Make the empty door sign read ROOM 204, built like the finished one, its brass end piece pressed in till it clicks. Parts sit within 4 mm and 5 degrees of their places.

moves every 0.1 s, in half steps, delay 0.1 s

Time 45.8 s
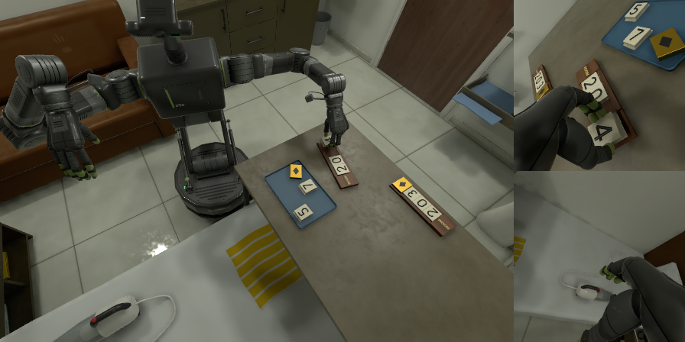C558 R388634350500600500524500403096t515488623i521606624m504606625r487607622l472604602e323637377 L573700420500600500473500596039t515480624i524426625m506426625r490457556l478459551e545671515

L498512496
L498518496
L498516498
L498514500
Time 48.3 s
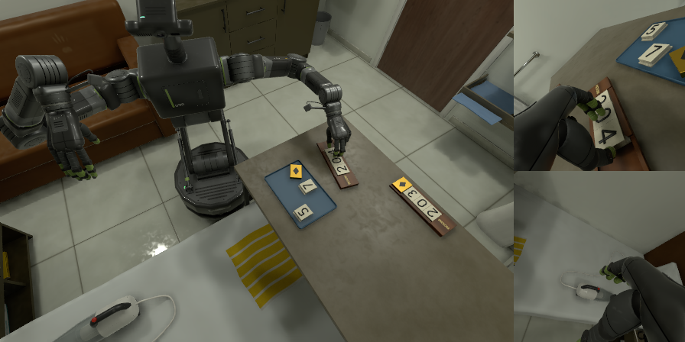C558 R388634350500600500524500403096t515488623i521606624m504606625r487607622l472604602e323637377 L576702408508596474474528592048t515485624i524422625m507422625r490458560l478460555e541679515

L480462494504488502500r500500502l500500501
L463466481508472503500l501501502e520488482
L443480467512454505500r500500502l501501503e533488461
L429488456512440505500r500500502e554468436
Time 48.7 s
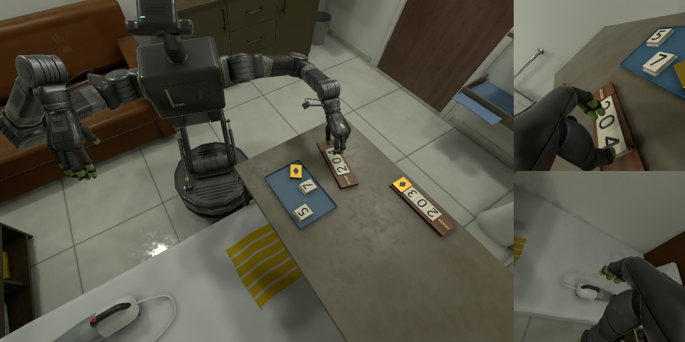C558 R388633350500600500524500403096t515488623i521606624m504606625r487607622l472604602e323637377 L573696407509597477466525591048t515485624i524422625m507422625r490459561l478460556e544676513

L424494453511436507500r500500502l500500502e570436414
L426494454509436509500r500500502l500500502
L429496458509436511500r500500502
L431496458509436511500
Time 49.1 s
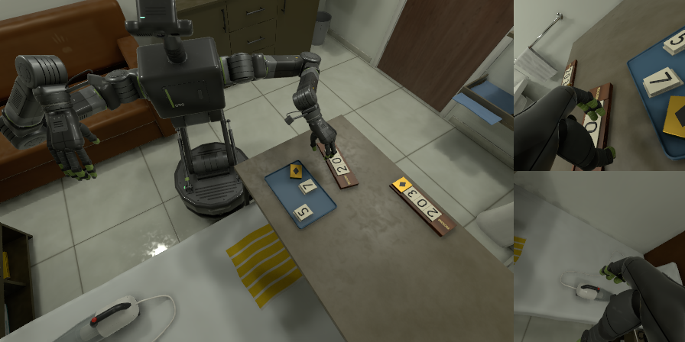C558 R388634350500600500524500403096t515488623i521606624m504606625r487607622l472604602e323637377 L558695398511599490427515567048t515485624i524422625m507422625r490459564l479461559e560658491

Re502500500 L429496458509434513500r500501501e527356326
L427500458507436513500
L425508458505440514500r500501501
L445506467501452510500
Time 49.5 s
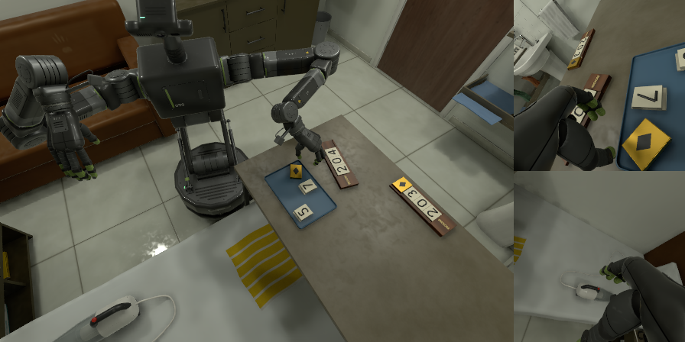C558 R388634349500600500524500403096t515488623i521606624m504606625r487607622l472604602e323637377 L545695391506600498406506534048t515485624i524422625m507421625r490459566l479461559e563638465

L462508479501466508500
L481504492499482506500
L492500497
hold
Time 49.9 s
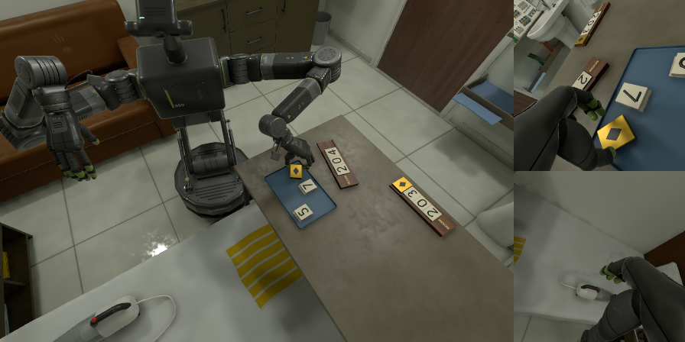C558 R388634349500600500524500403096t515488623i521606624m504606625r487607622l472604602e323637377 L537697386501600500400501509048t515485624i524422625m507421625r490460566l479461559e559631448

hold
hold
L500508500
L500518500
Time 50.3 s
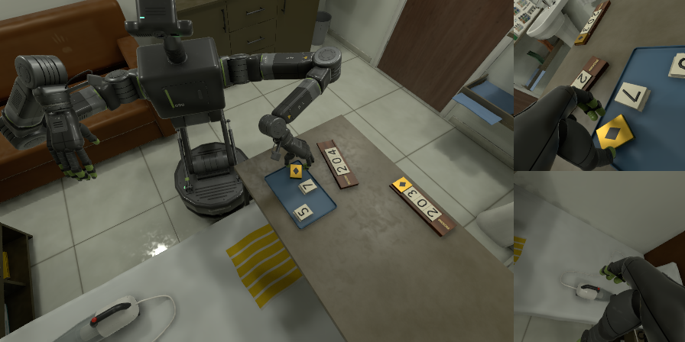C558 R388634349500600500524500403096t515488623i521606624m504606625r487607622l472604602e323637377 L537697385500600500400500509048t515485624i524422625m507421625r490460566l479461559e559631447

L500522500
L500520500
L500520502
L500520502
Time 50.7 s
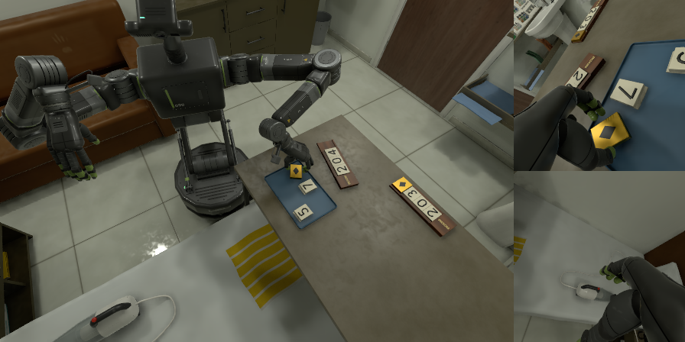C558 R388634349500600500524500403096t515488623i521606624m504606625r487607622l472604602e323637377 L537702385500600500400500509048t515485624i524422625m507421625r490460566l479461559e559633446

L498516502500502500500
L498512502
hold
hold
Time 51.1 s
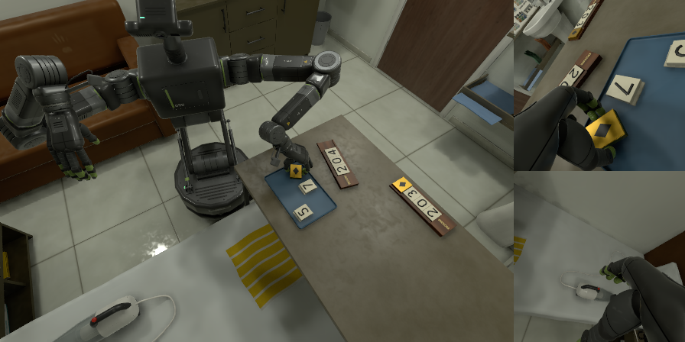C558 R388634349500600500524500403096t515488623i521606624m504606625r487607622l472604602e323637377 L537705385500600500400500510048t515485624i524422625m507421625r490460566l479461559e559634446

hold
Lt500497500i500503500m500503500
Lt500495500i500505500m500505500
Lt500495500i500505500m500505500
Lt501500500i500501500m500501500
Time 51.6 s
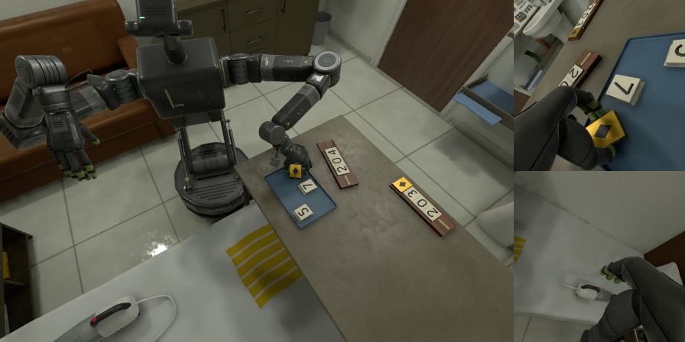C558 R388634349500600500524500403096t515488623i521606624m504606625r487607622l472604602e323637377 L537705385500600500400500510043t515483625i524425626m507425626r490460566l479461559e559634446

Lt501495499i500502499m500502499r500500499
Lt501489498i499504499m500504498r500500497l500500498
L500496502t501486498i499506499m499506498l501500497
L500482502r500500497
L502466504500502500500i500507499m500506499r500500497l501499497e497484512
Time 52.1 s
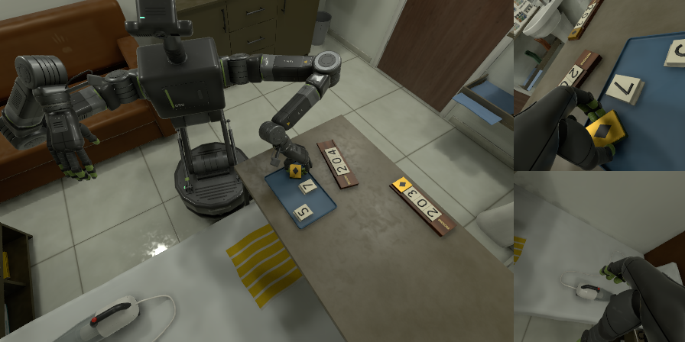C558 R388634349500600500524500403096t515488623i521606624m504606625r487607622l472604602e323637377 L537705385500600500400500510042t515482624i524425625m506425625r490460564l479461558e559634446

L513456515500512500500r500500497
L527456532500526500500t500487498r500500497l500500498
L548464554500546500500r500500497l500500498
L562472570500560500500
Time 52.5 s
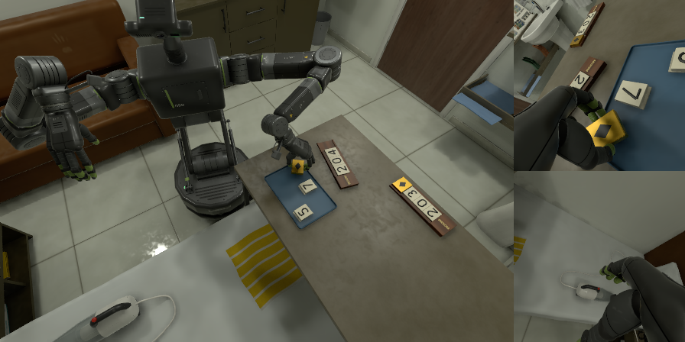C558 R388634349500600500524500403096t515488623i521606624m504606625r487607622l472604602e323637377 L539698388500600500402500518041t515482624i524425625m507425625r490460560l479460554e561633454

L568484578500568502500
L570492578500572500500r500499498l500499498e464628690
L569502580500572500500e439602673
L575510585500574498500e424560656
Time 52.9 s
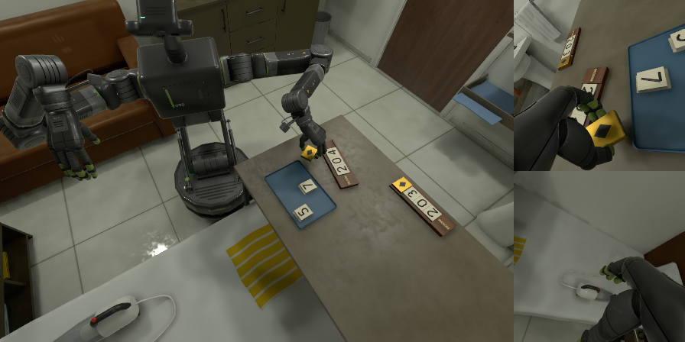C558 R388633350500600500524500403096t515488623i521606624m504606625r487607622l472604602e323637377 L554695404499600500423499563041t514482624i524425625m507425625r491459557l479460552e557659499

L575514585500572498500r499499499l500499499e425532626
L568514574498564498500
L553516559498552498500
L535516541498538498500t501487498r500498500
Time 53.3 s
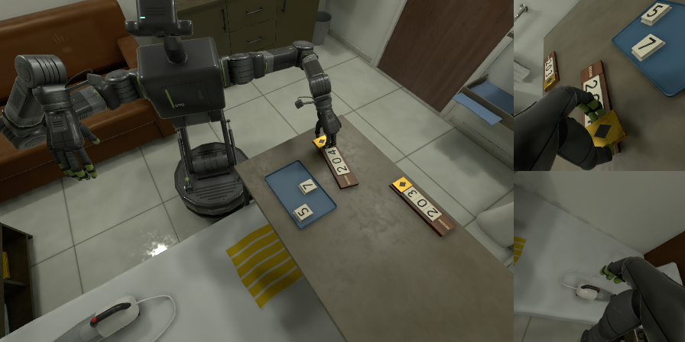C558 R388633350500600500524500403096t515488623i521606624m504606625r487607622l472604602e323637377 L566697418499600501455499589041t514482624i524425625m507425625r490459556l478459551e546663516

L520510524500524498500
L509504511
hold
hold
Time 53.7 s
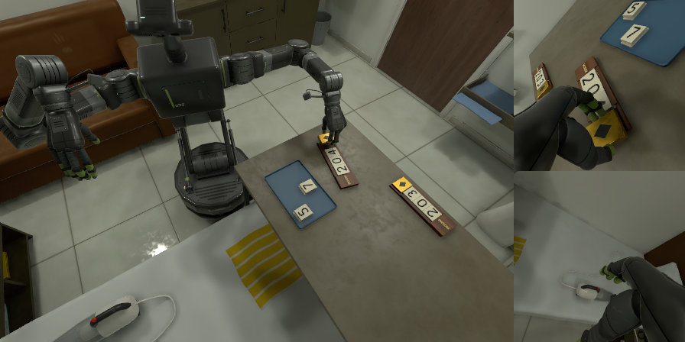C558 R388634350500600500524500403096t515488623i521606624m504606625r487607622l472604602e323637377 L572700424500600500472500596041t514482624i524425625m507425625r490457556l478458551e542665520

hold
hold
hold
L496498498
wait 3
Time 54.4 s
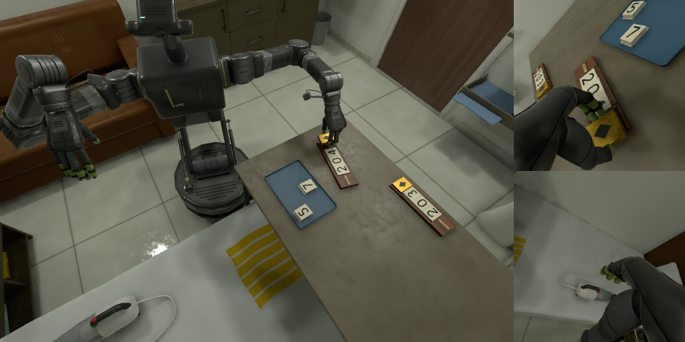C558 R388634350500600500524500403096t515488623i521606624m504606625r487607622l472604602e323637377 L572700424500600500472500596041t514482624i524425625m507425625r490457556l478458551e543665520

L500504500
L502512500
L502516502
L500514502
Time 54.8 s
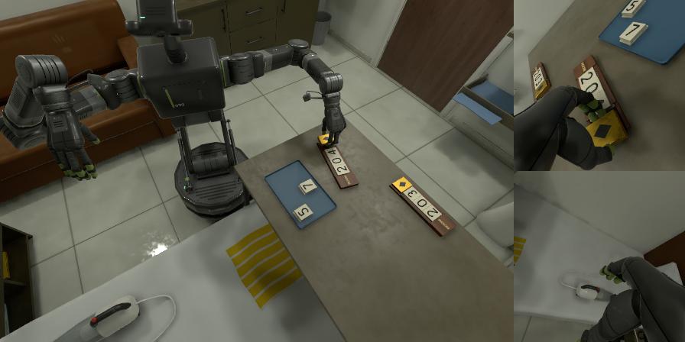C558 R388634350500600500524500403096t515488623i521606624m504606625r487607622l472604602e323637377 L572702424500600500472500596041t514482624i524425625m507425625r490457556l478458551e543665520

L500512500
L498510500t502487498i499507499e498506500
L498508500e498508500
L498504500
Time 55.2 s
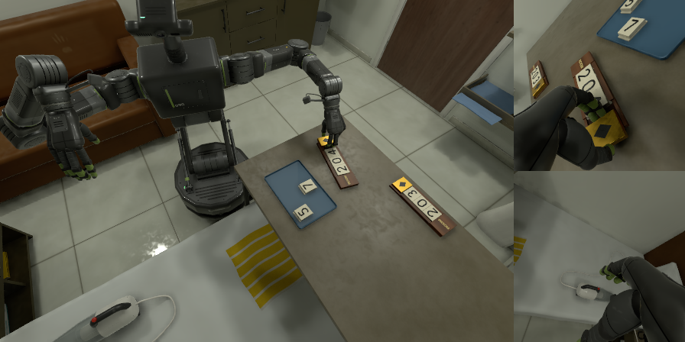C558 R388634350500600500524500403096t515488623i521606624m504606625r487607622l472604602e323637377 L572705424500600500472500596041t515482624i524425625m507425625r490457556l478458551e542665520

hold
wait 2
L498498502t501494499i499503499m500503499
L498496502498500500500t499500500i500501500m500501500
L498490504484502497500t500501500i500499500m500499500
